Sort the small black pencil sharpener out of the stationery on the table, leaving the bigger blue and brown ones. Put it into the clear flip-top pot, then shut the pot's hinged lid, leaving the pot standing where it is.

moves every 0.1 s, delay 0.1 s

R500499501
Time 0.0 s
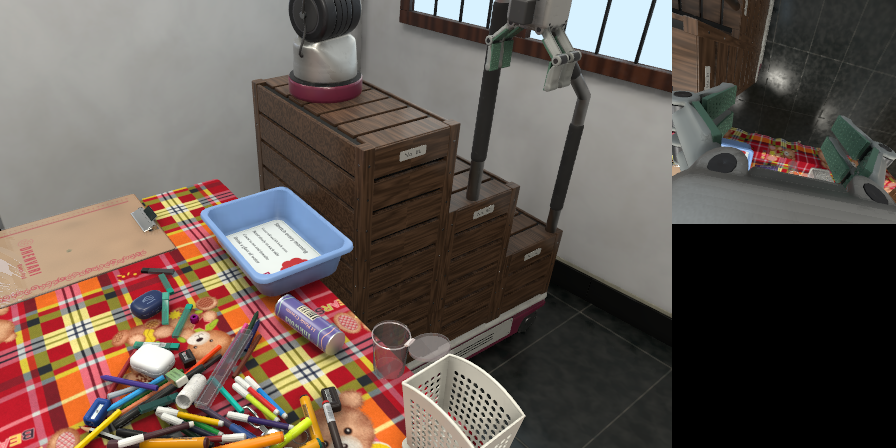C532 R579574482500600500555500417112

R503502496500503497500
R508507489500507493500
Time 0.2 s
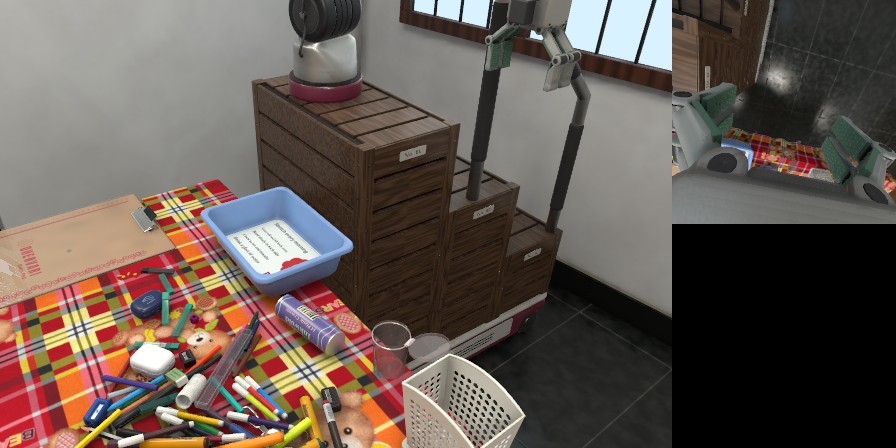C532 R579574481502600500554499416112

R515513475499513487500
R520519461498520481500
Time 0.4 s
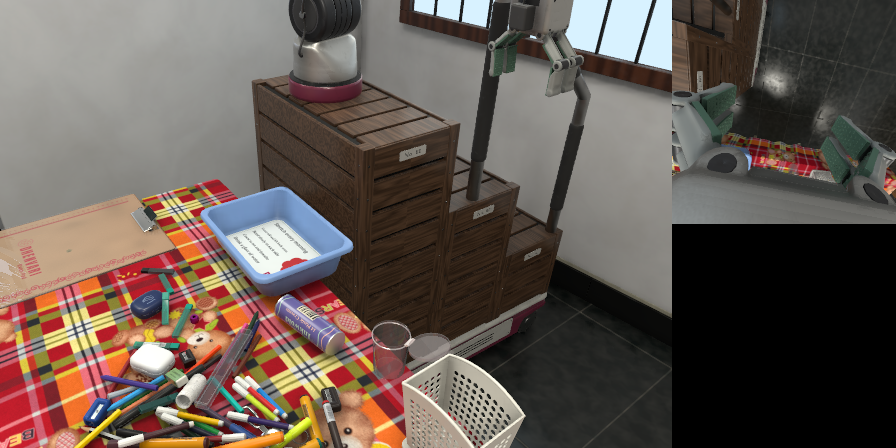C532 R582577477509600499547495412112

R519522448497526477500
R515520440496529475500
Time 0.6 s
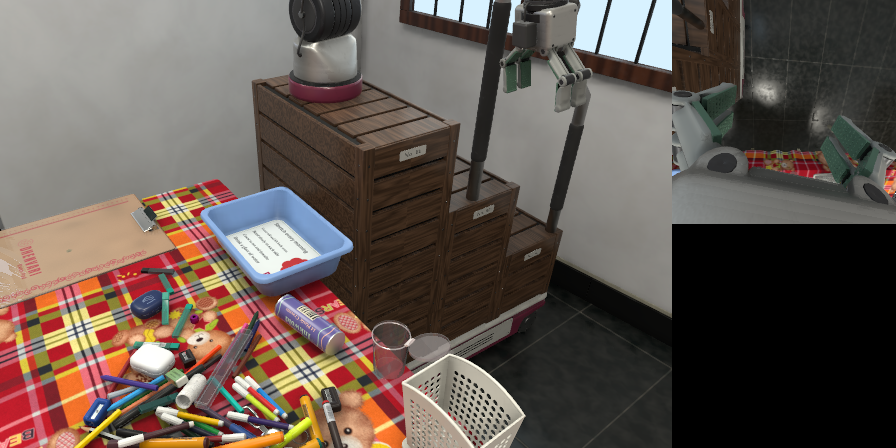C532 R586582467524597495530488406112

R507516435494530476500
R499513433493530478492
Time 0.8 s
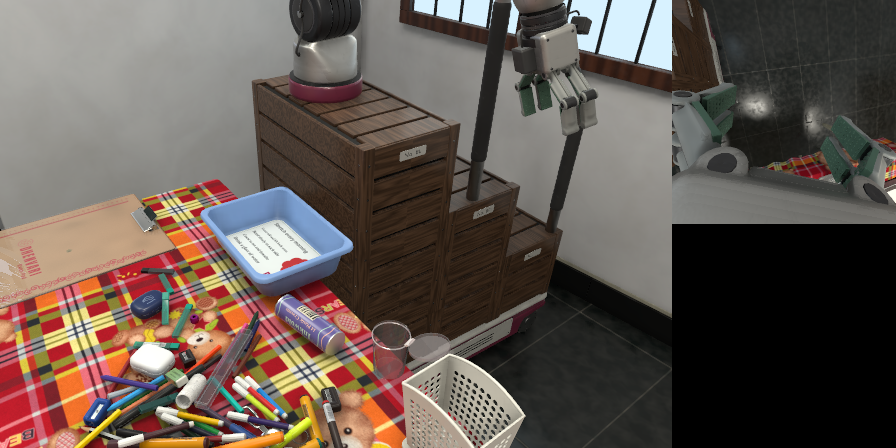C532 R588586454537592486508482402112

R490511433493530480500
R482510435493530482482
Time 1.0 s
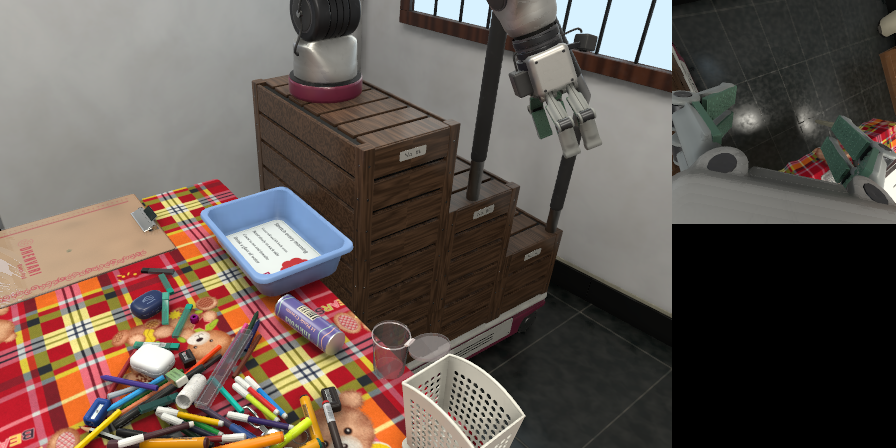C532 R587588440545585474485479403112

R474509436493530484500
R468509439493529486474
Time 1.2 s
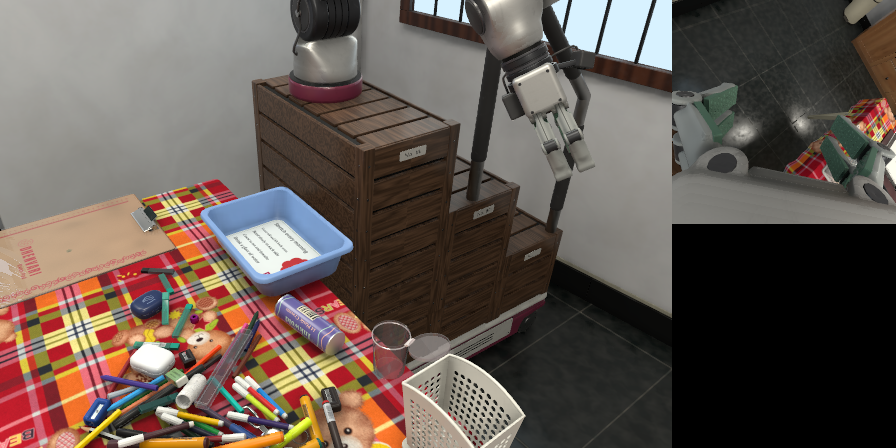C532 R582591427548579461464478409095

R462509442493529487500
R457509447493529488492
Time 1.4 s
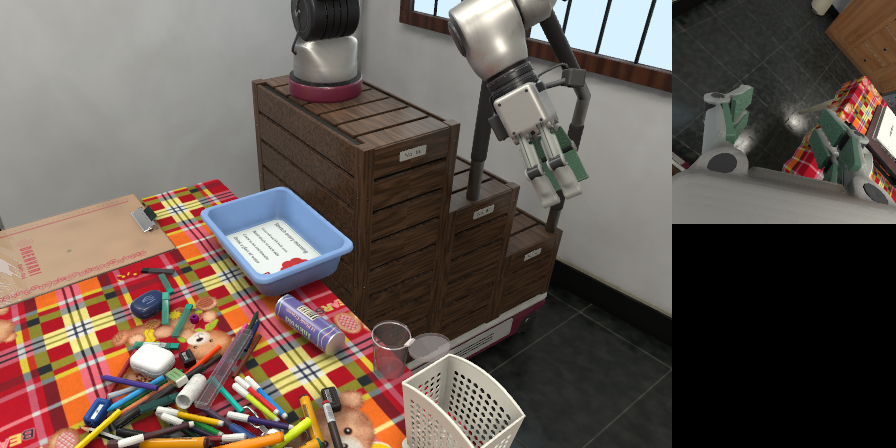C532 R575593415546573449445479419085

R452509451494529490500
R448510455494528491492
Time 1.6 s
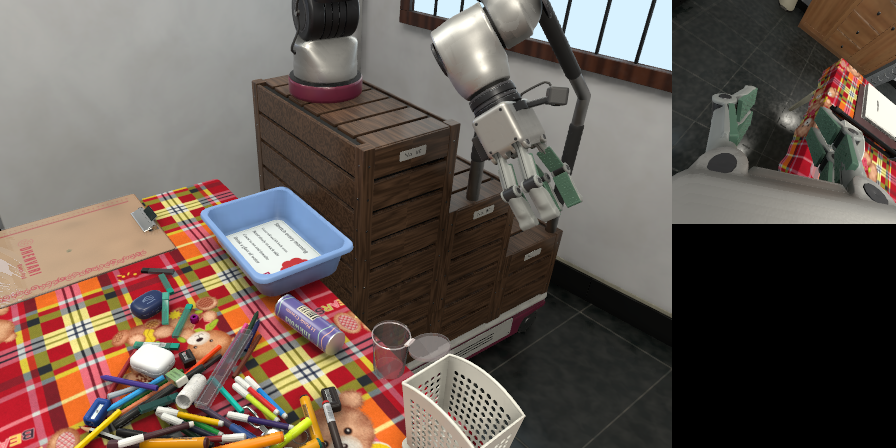C532 R566595405540567438429481433076

R445510459494528492500
R441512464495528493492
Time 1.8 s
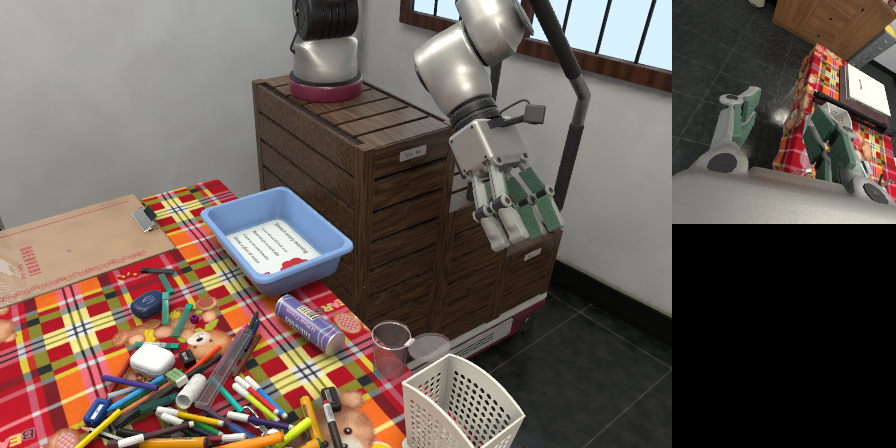C532 R555597396532563429416483448068

R442512470495526494500
R444511476496524495500
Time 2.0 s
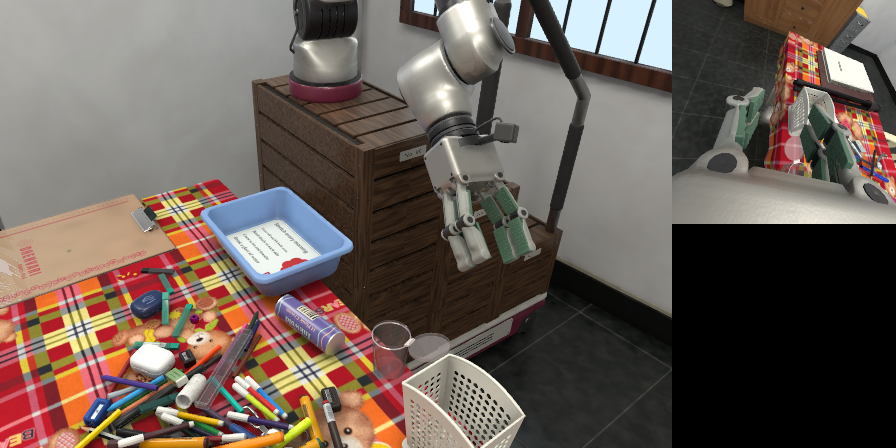C532 R543600390521560422408486464060

R446511481496523495493
R442513484497524496500
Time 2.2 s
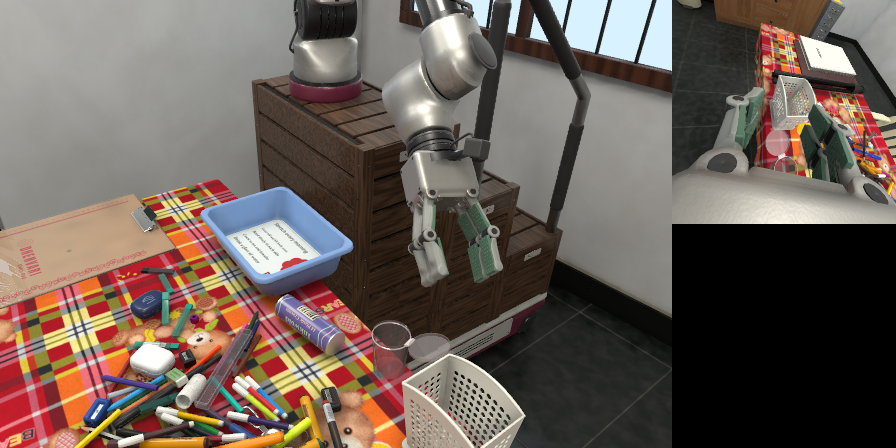C532 R533603385511557419403489479052

R437514487497525496492
R433516491497526496500
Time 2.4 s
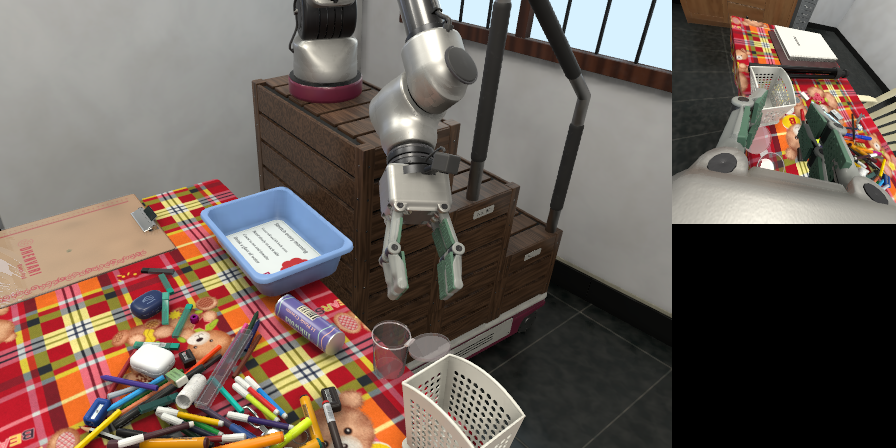C532 R520606382498556417400492496044

R433517495497526497496
R433519500498527497500
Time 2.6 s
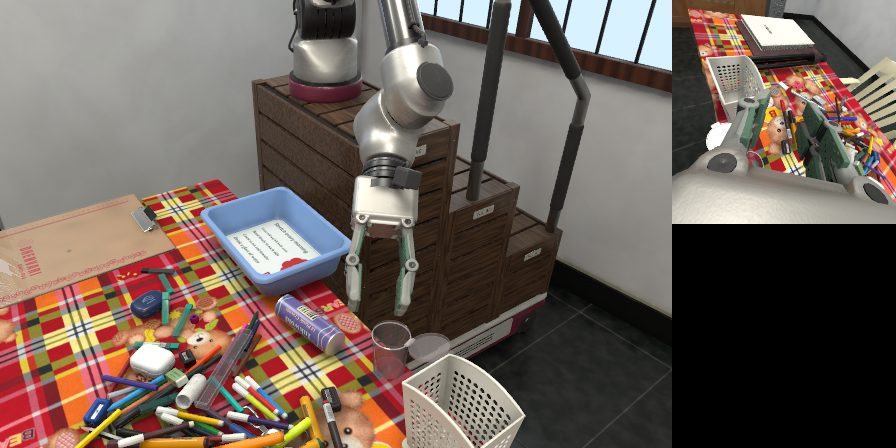C532 R507610380485554417401495514040

R433518505499527498500
R434519510499526498500
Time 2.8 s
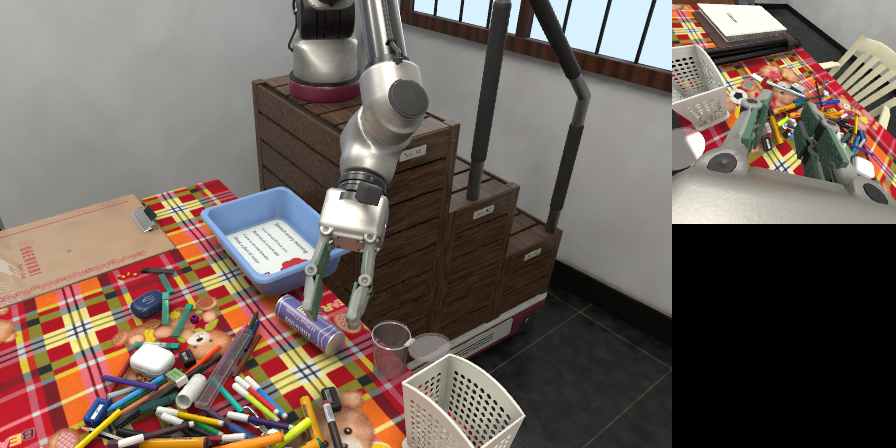C532 R493614381471554421405497532040

R435520515499526498500
R436522519499527498500
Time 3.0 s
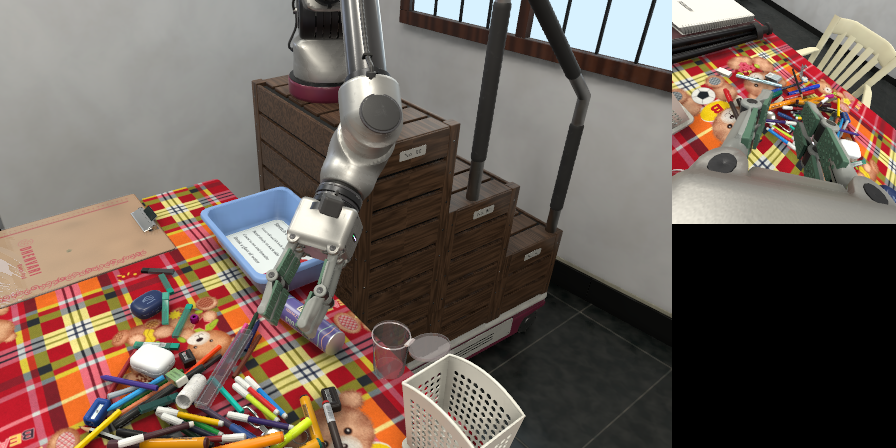C532 R480618383459554427412499548040

R438521523500527498500
R442522526501526499500
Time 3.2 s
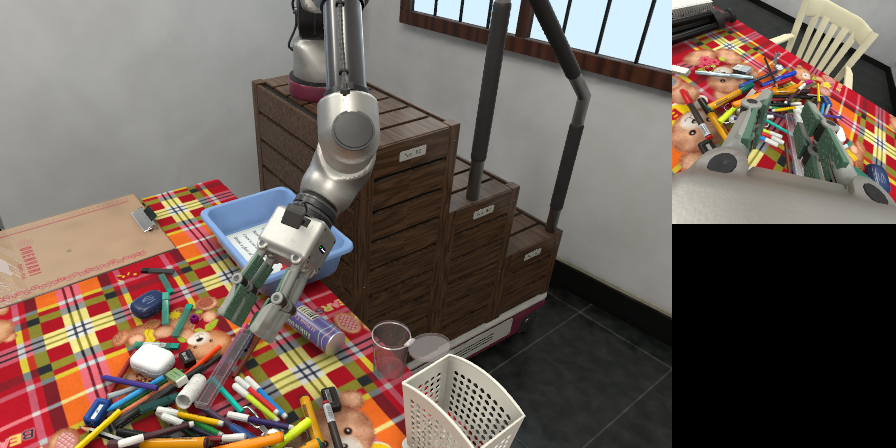C532 R467623387447555435423500564040

R448520528501524499500
R462515523501519499500
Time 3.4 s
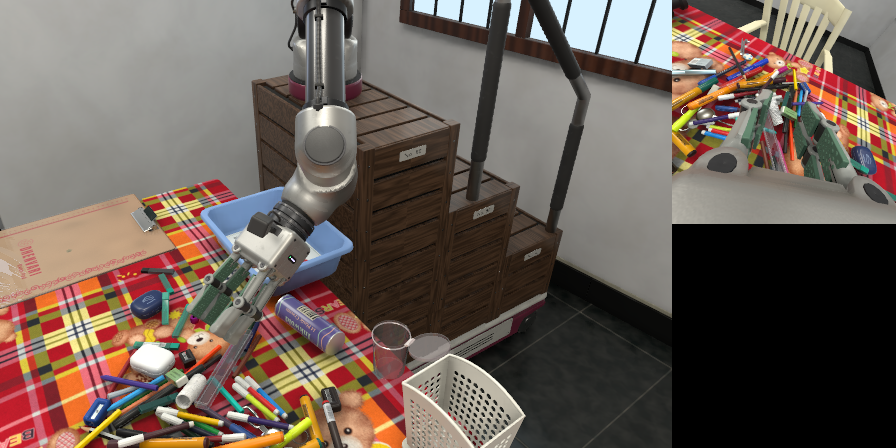C532 R456628392438556446435501576040

R475509517501512500500
R486503510501507500500
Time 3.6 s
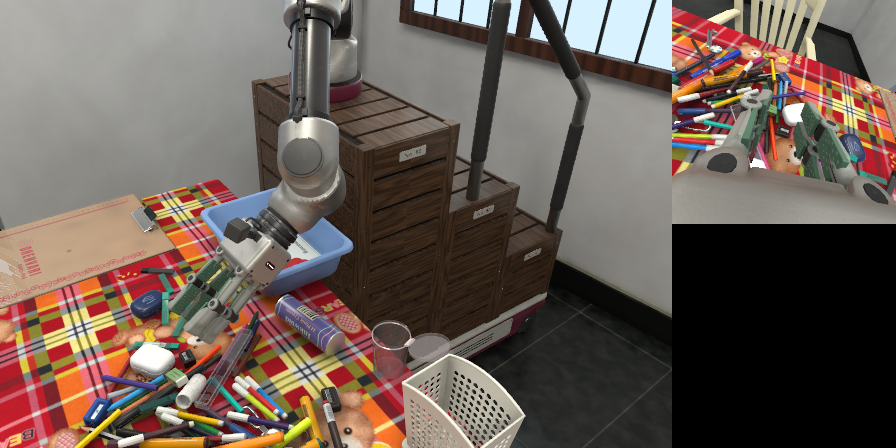C532 R451630396433557452442500581040

R493502506500504500500
R497499503
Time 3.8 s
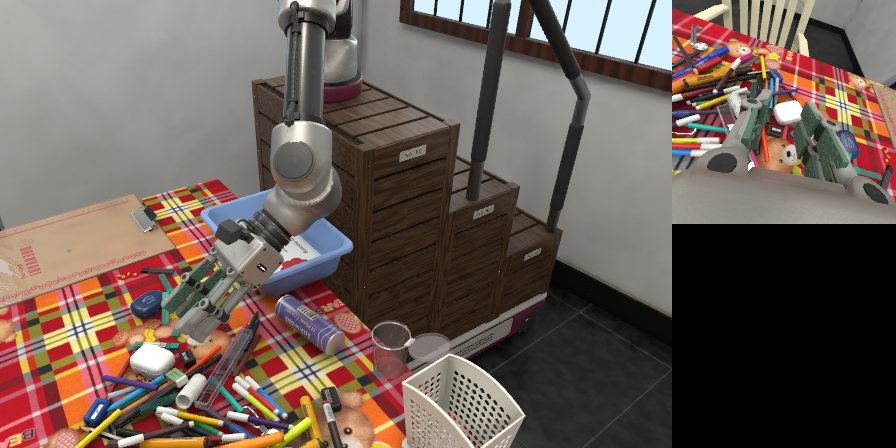C532 R449631397432557454445500583040

hold
hold
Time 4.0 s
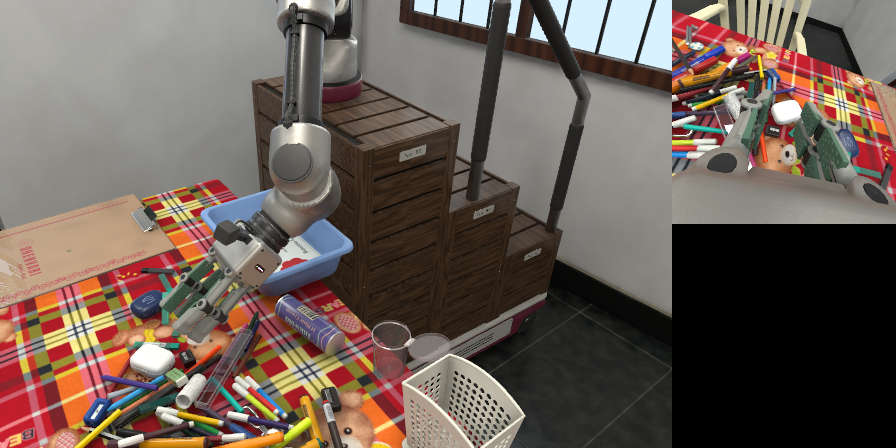C532 R448631397431557455445500584040

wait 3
R501497502
hold
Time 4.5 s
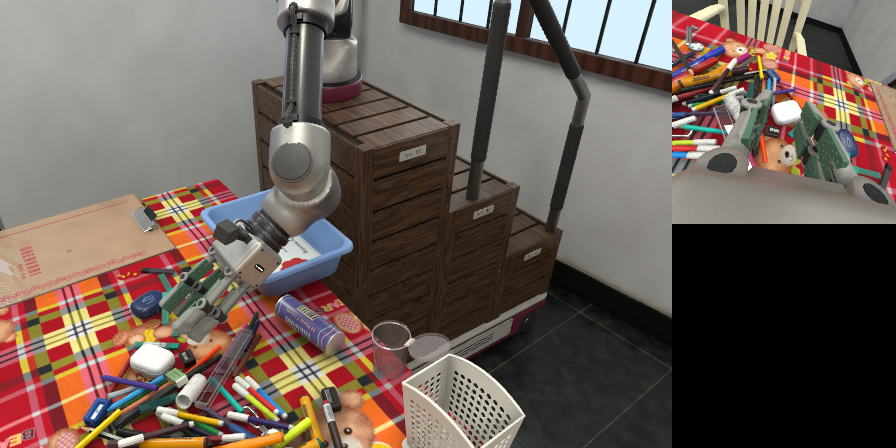C532 R449631397431557455445500583040

hold
hold
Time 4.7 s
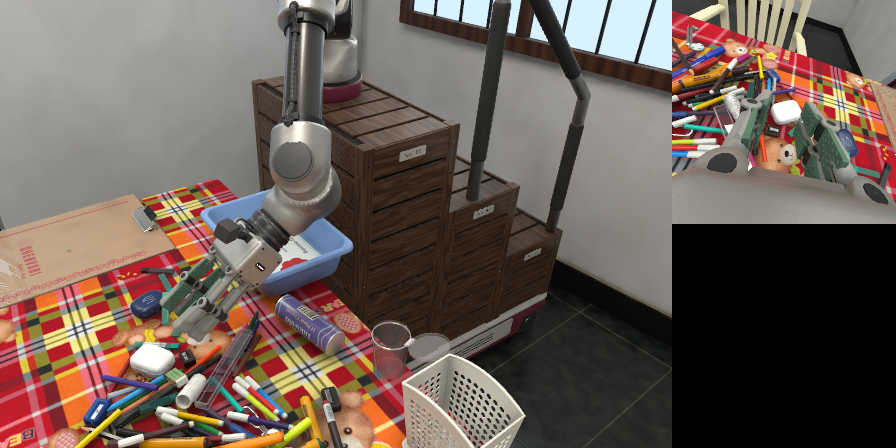C532 R449631398431557455445500583040

R498505498500500500491
R495512495
R494518494
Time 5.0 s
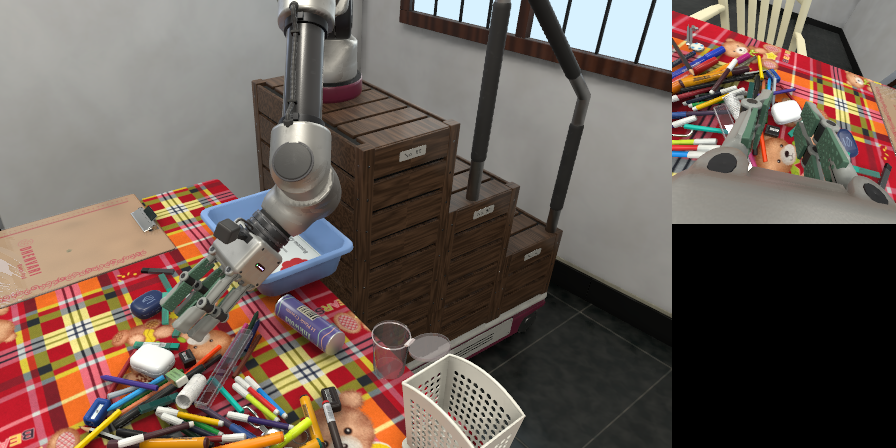C532 R448632397431557455445500583040

R495517495
R497515497
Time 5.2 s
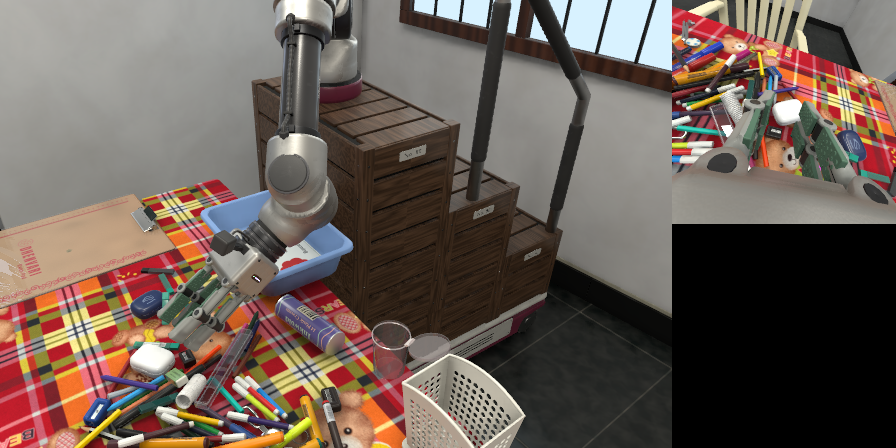C532 R447636395431557455445500584031

R498511499
R499508501
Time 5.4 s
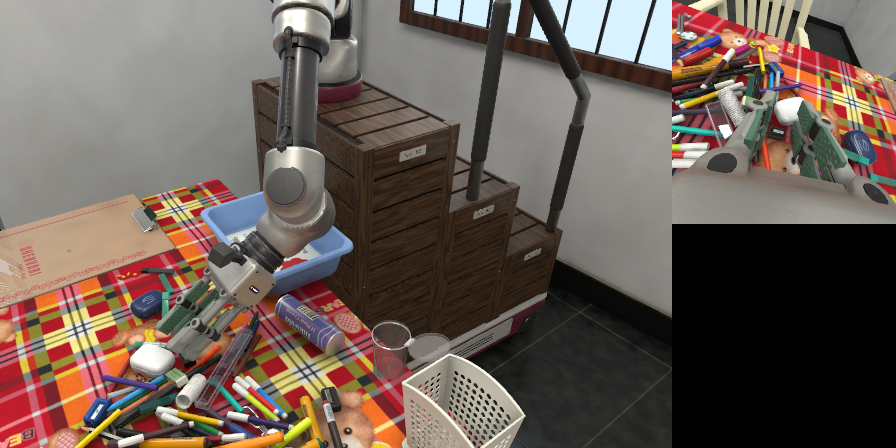C532 R446640394431557455445500584031

R500507501
R500504501
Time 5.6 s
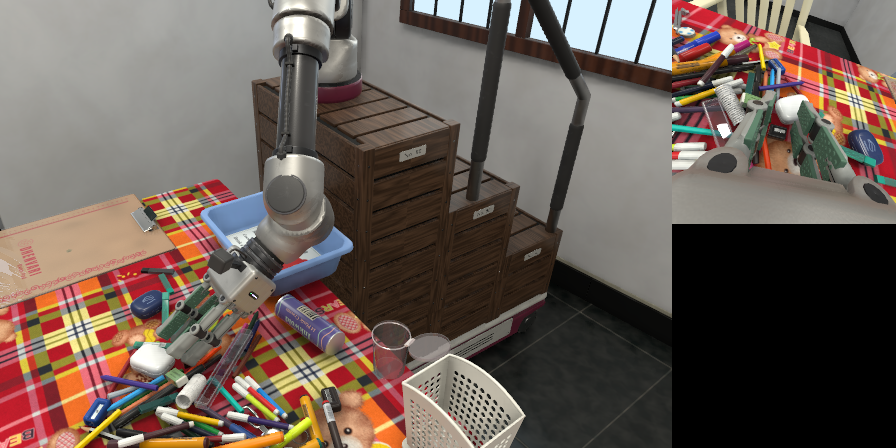C532 R446642395431557455445500584031

hold
hold
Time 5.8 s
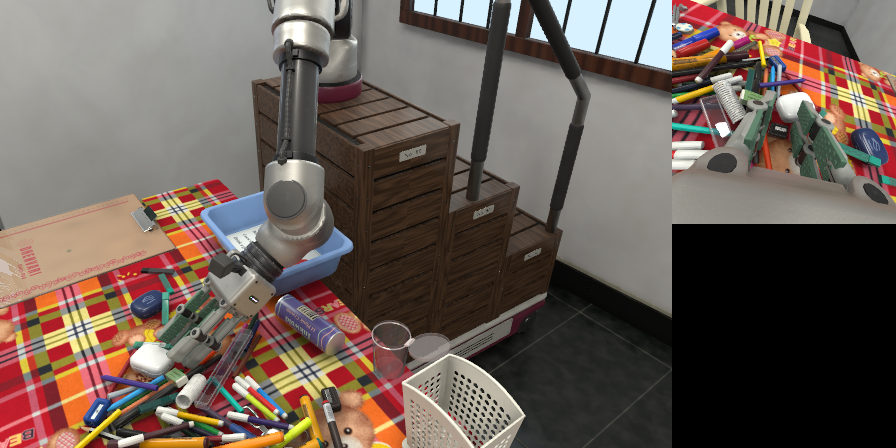C532 R446642394431557455445500583031

R500499501500500500490
hold
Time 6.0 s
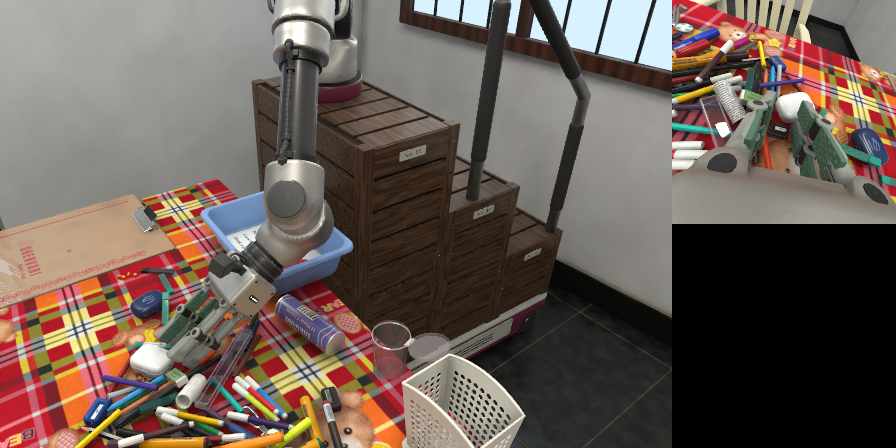C532 R446642395431557455445500583031

hold
hold
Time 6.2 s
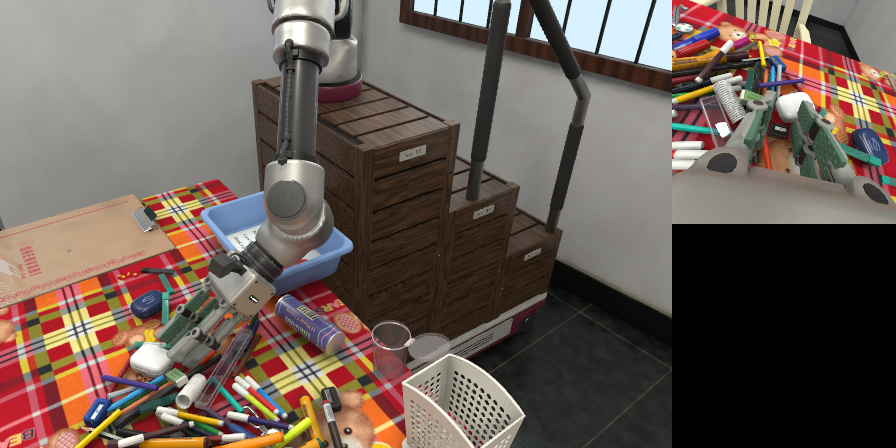C532 R446642394431557454445501583027

hold
hold
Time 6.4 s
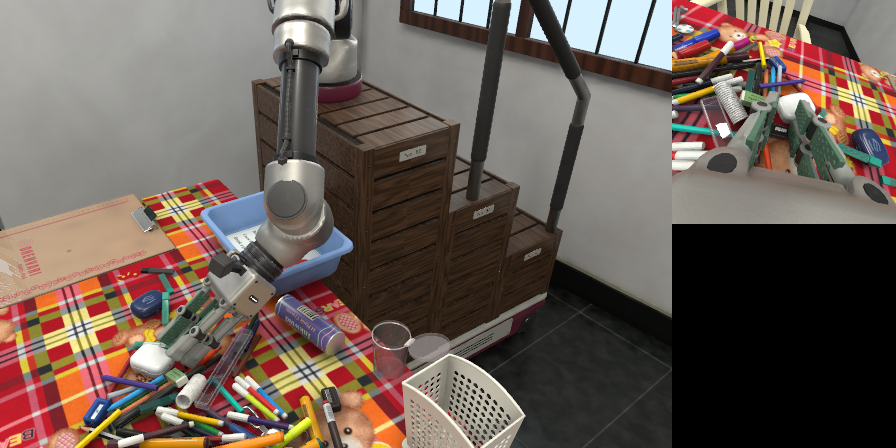C532 R446642394431557454445501583024

R500499502500500500495
hold
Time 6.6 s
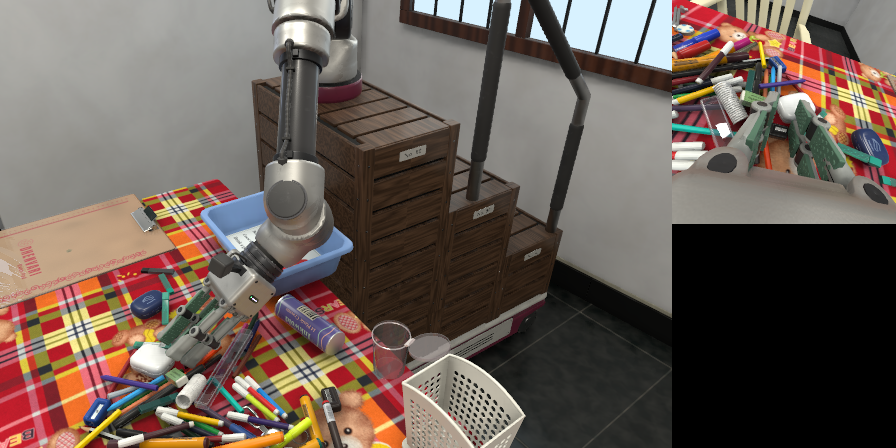C532 R446642394431557454445501583024

hold
R502488502500500500500
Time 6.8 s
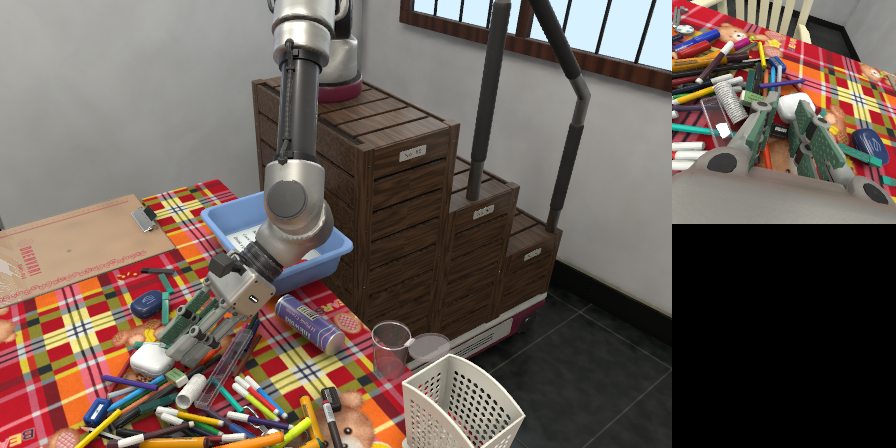C532 R446642394432557454445501583024

R504475501499499500500
R508461500497497501500
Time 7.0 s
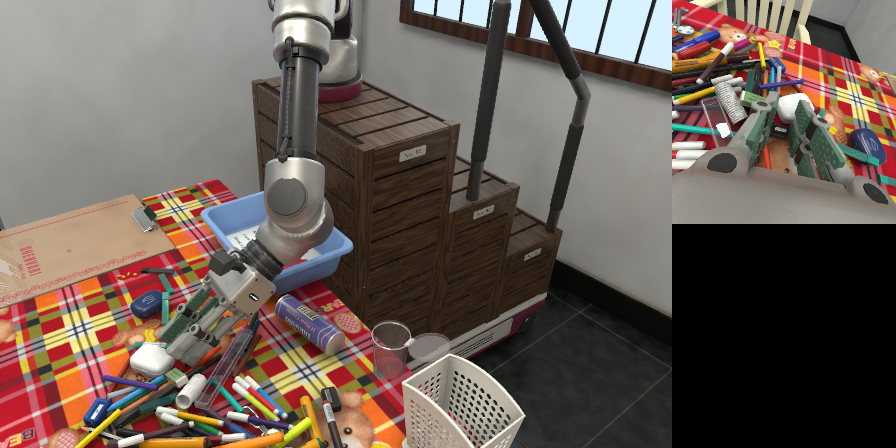C532 R447638394432556454444501583024

R513457500497493502500
R527460499497487502500
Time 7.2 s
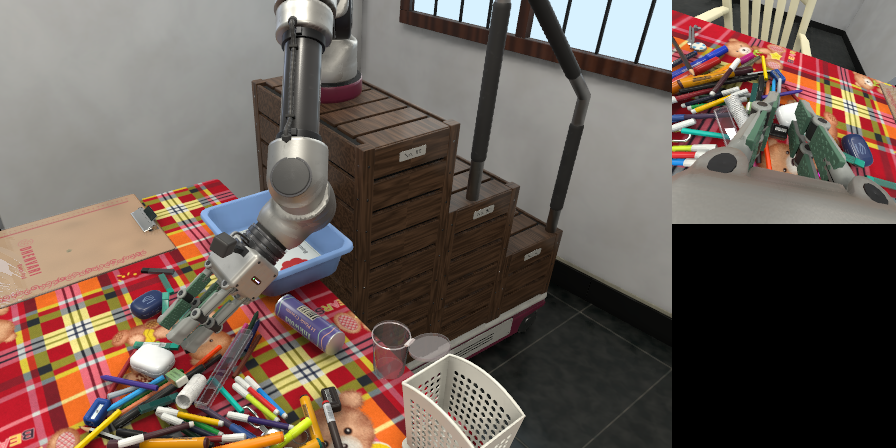C532 R449630394433555450441502581024

R540468499497482503500
R551480498498478503500
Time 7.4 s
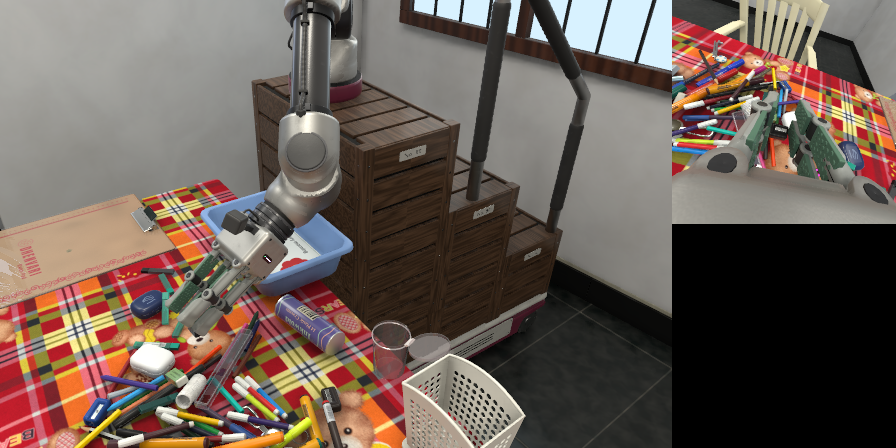C532 R457624394439553441432503573024

R555487498499476502500
R557491498500474501500
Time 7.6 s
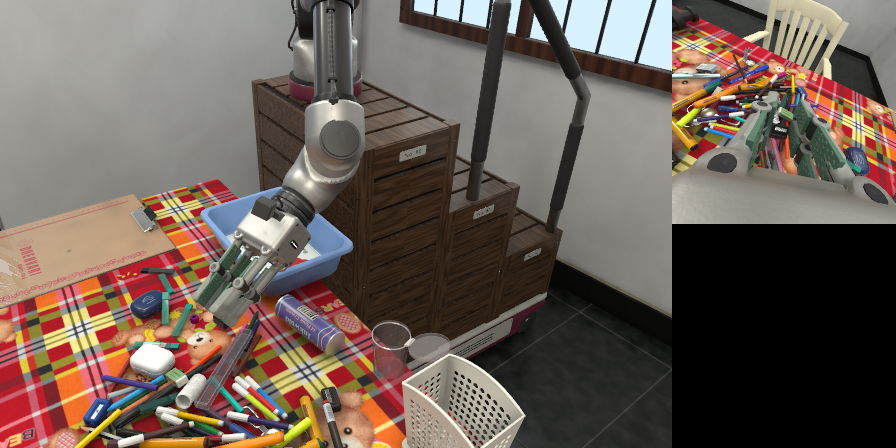C532 R467621393448551431421502561024

R558491499501473500500
R559491499502473500500
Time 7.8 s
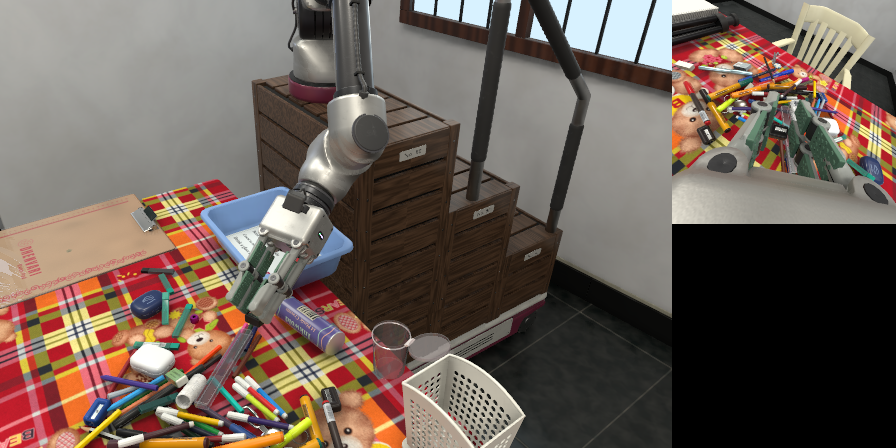C532 R479620393462551423411501545024

R559491498502474499500
R559494498502476499500
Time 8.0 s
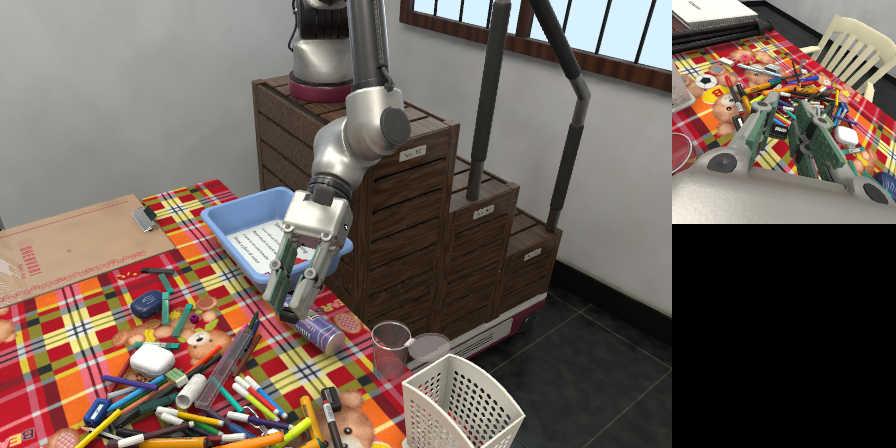C532 R491619392476553419404501528024

R558496499503478499500
R556499499503480500500
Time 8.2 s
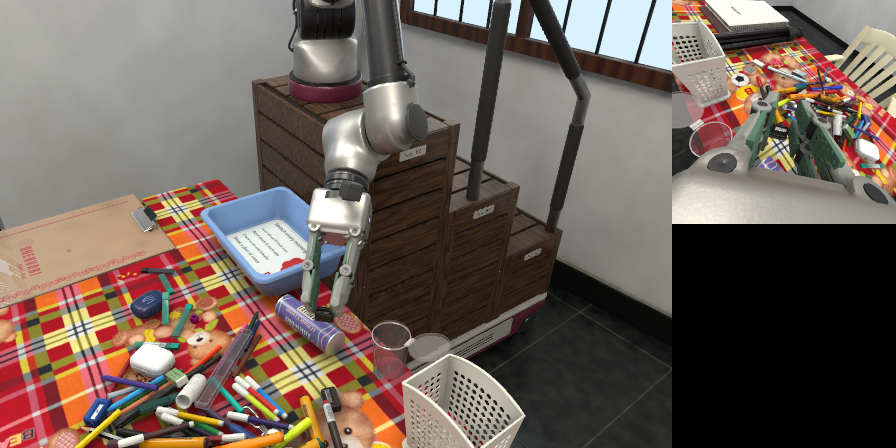C532 R503618392489555417401500513024

R551501499503483500500
R539503499502489500500
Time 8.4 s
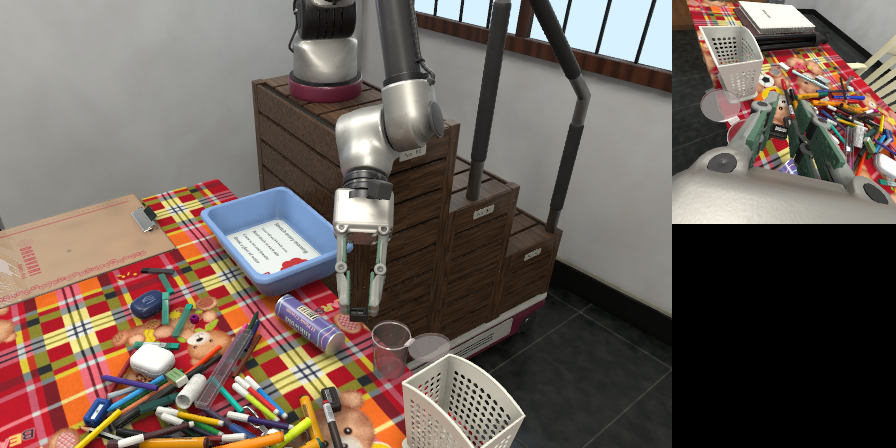C532 R513619392499557418400500501024

R525502500500494500500
R511501500
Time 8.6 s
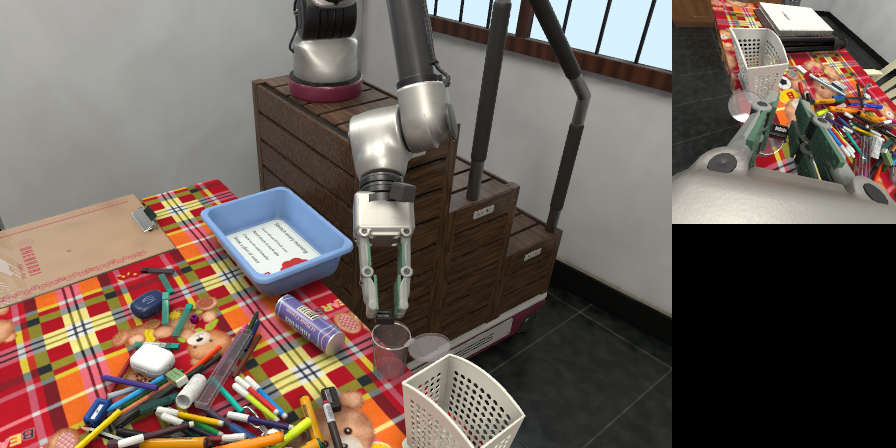C532 R519620392503557418400500497024

hold
hold
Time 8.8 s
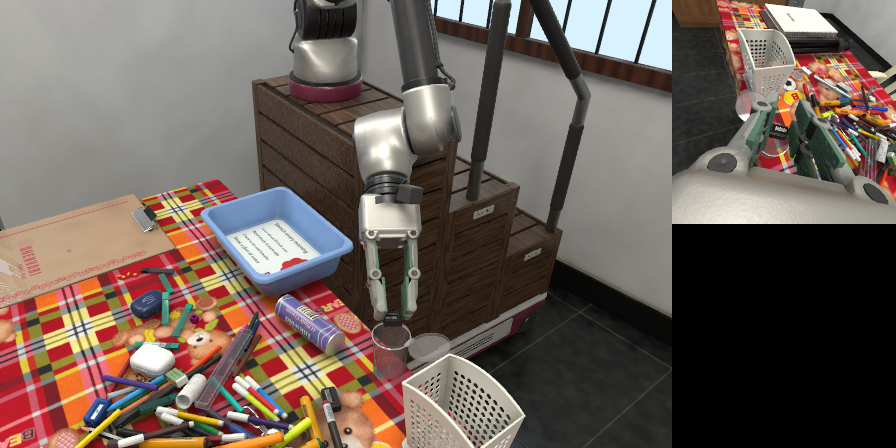C532 R520620391503557418400500496024

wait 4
R499498502
hold
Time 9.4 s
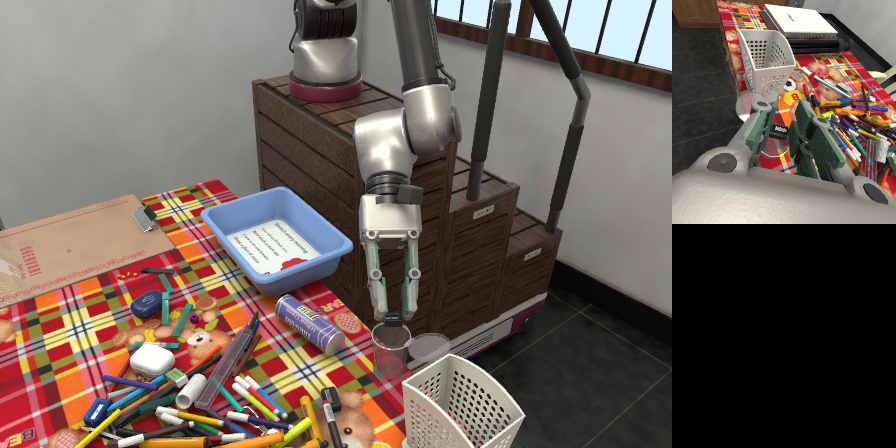C532 R520620391503557418400500496024

hold
hold
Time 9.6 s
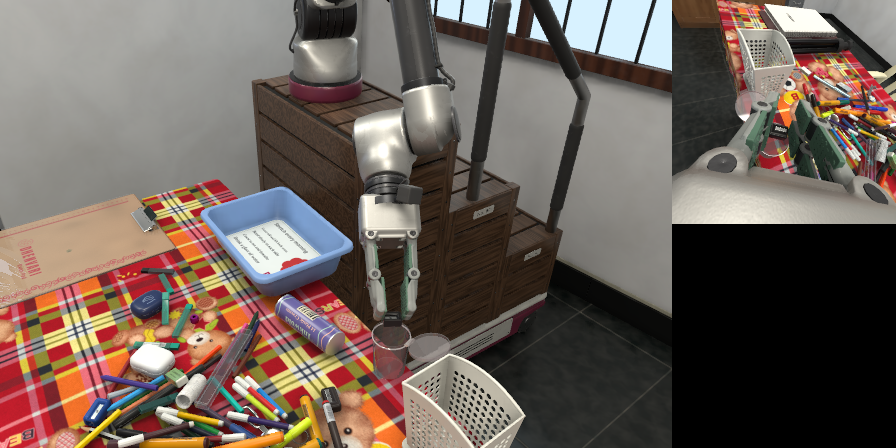C532 R519620392503557418400500496024

R501505501
R501511501
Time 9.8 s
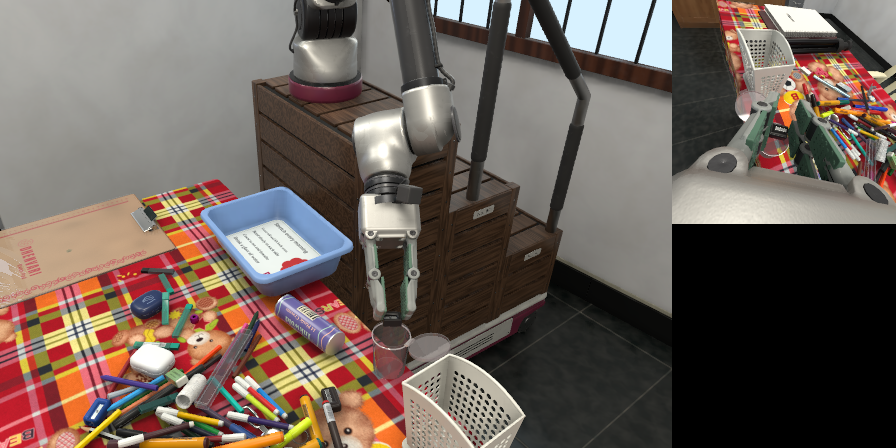C532 R519620392503557418400500496024

R501514501
R501510501500500500510
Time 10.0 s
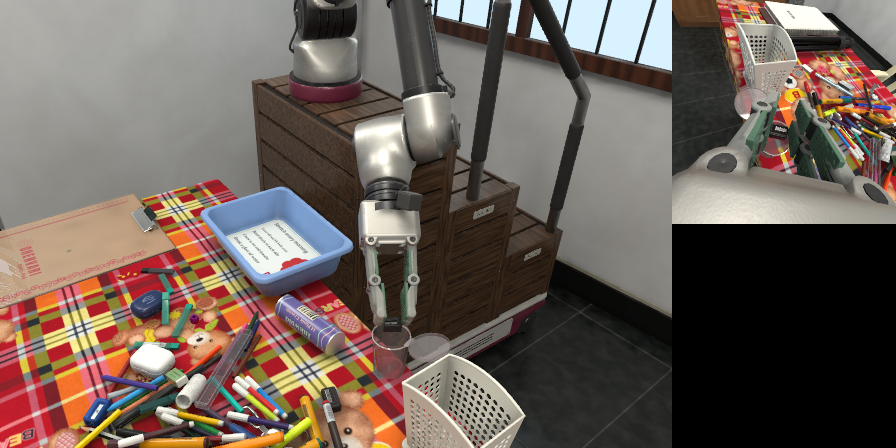C532 R520624391503557418400500496024

R500505501500500500508
hold
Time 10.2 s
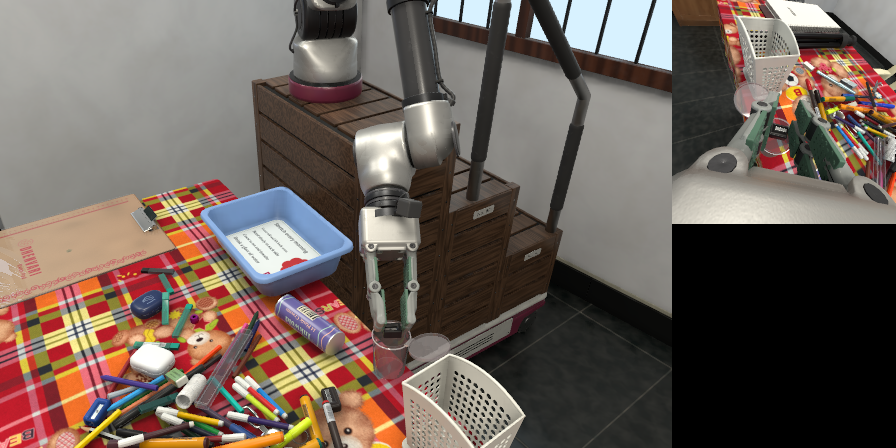C532 R520625391503557418400500496025

R500499502
hold
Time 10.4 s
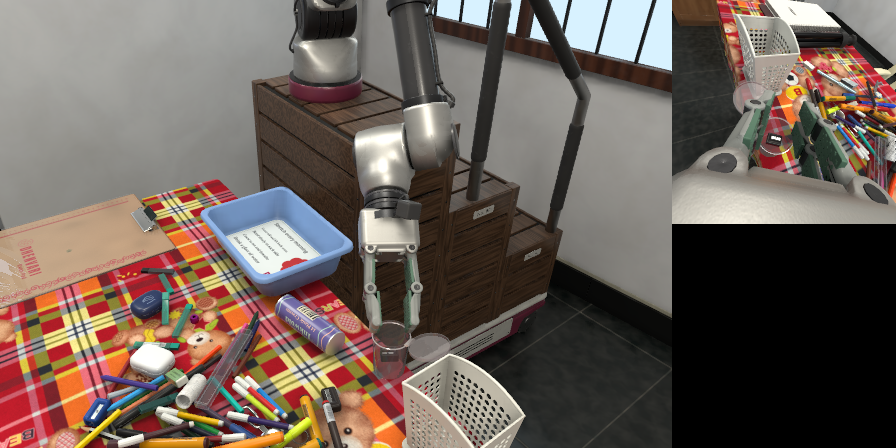C532 R520626391503557418400500496032

hold
hold
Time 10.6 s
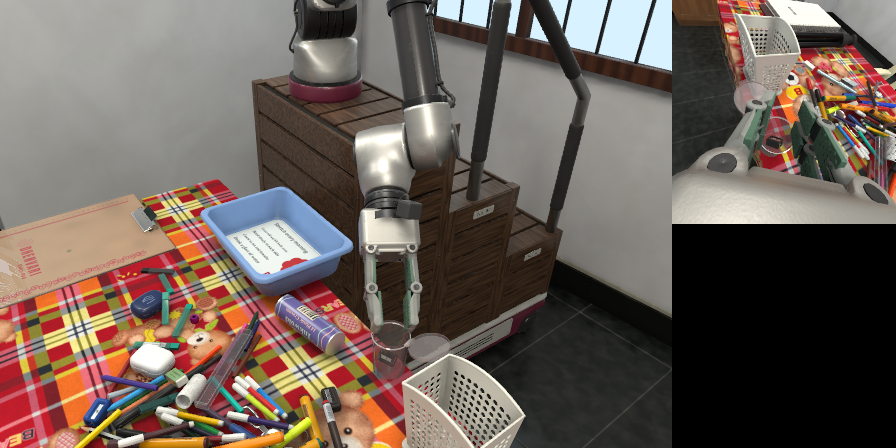C532 R520626392503557418400500496032

hold
hold
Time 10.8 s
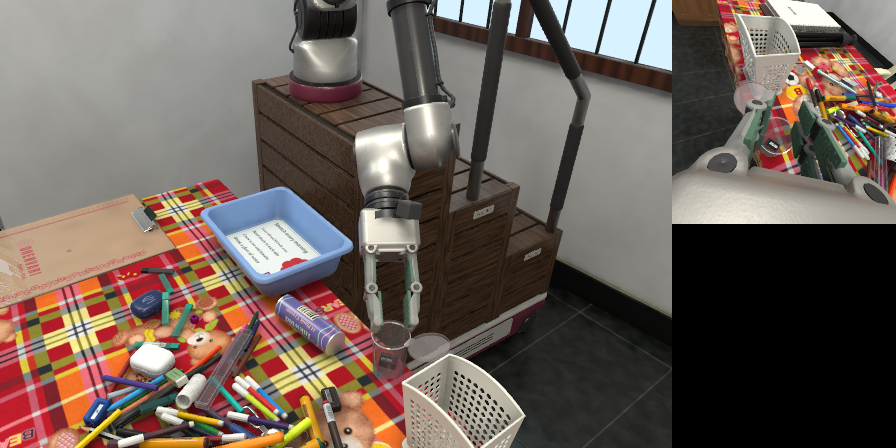C532 R520626392503557418400500496032

R504495498506496498509
R507492494512492497517
